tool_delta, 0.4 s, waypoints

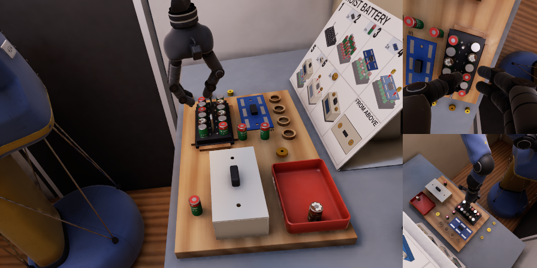R -63 370 602, 0 100 2, -97 1 -22, 24, tips 0 -24 176, 15 23 178, -15 22 178. Base. Camera 515, -9 64 76, 99 15 0

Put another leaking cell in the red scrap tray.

R516504504500502500499t500500500i500500500m500500500 B500500500
